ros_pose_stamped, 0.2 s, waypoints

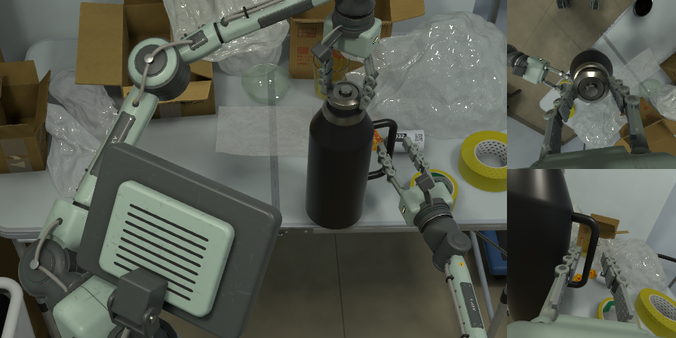R 728 50 171, 49 87 0, 87 -49 0, 41. L 650 125 332, 0 0 -100, -23 97 0, 63. Camera -210 -504 1356, 46 46 -76, 70 -72 -1
right_pose: {position: {x: 0.7278, y: 0.0500, z: 0.1707}, orientation: {x: -0.609, y: -0.358, z: -0.612, w: 0.356}}
right_gripper: {position: 0.0409}
left_pose: {position: {x: 0.6496, y: 0.1252, z: 0.3324}, orientation: {x: -0.118, y: 0.993, z: 0.000, w: 0.000}}
left_gripper: {position: 0.0630}

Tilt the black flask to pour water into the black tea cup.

right_pose: {position: {x: 0.7398, y: 0.0708, z: 0.1707}, orientation: {x: -0.611, y: -0.356, z: -0.612, w: 0.355}}
left_pose: {position: {x: 0.6497, y: 0.1255, z: 0.3325}, orientation: {x: -0.120, y: 0.993, z: 0.000, w: 0.001}}
left_gripper: {position: 0.0501}
